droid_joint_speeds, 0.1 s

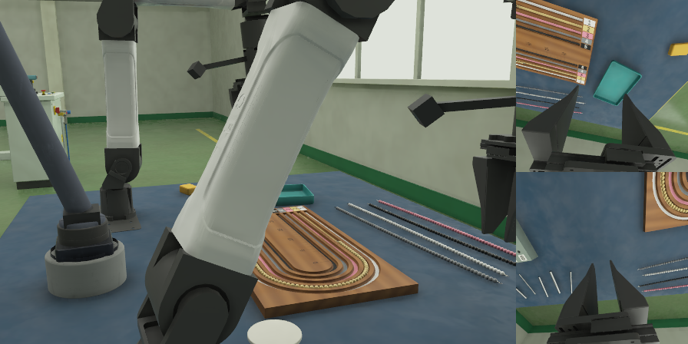R joints 1 27 72 84 92 4, 395 -297 117, -6 -3 -100, 5 100 -4, 26. L joints 11 2 90 83 88 11, 308 238 173, 8 -4 -100, 0 100 -4, 75. Camera 13 -642 272, 34 92 -20, 94 -35 -2

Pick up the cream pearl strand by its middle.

[0.15, -0.28, 0.48, -0.19, 0.01, 0.28, 0.84, 0.00, 0.00, 0.00, 0.00, 0.00, 0.00, 0.00]
